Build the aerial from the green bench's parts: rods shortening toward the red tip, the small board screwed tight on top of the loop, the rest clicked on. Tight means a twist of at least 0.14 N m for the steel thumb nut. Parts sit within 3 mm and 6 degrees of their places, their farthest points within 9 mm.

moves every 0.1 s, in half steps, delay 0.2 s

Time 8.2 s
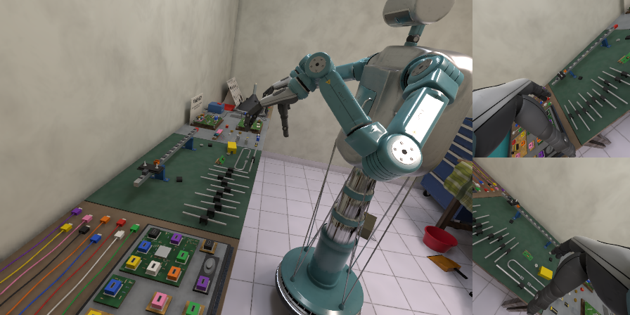C525 R557560536500600500402500519096t515488623i521606624m504606625e615531594 L531555427500600500598500481096t515512623i521394624m504394625e596547376

hold
R500504500e500510498 L500504500
R500516500e502532494 L500516500e500512498
R500530500e501556490 L500530500e498526496
R500542500e499570488 L498542500e498538496
R498552500e501576488 L498552500e500546496
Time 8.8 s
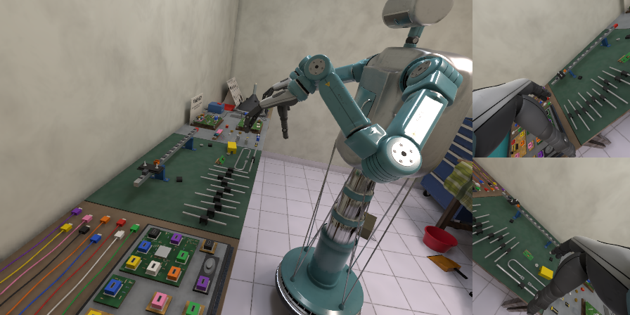C525 R557563537500600500402500519096t515488623i521606624m504606625e615537593 L531559427500600500598500481096t515512623i521394624m504394625e596549376

R498556500e501574490 L500554500e502546496
R500552500500500500500e499568492 L500552500e500546496
R500546500e497564492 L500548500e496544496
R500544500e495560492 L500544500e496542496
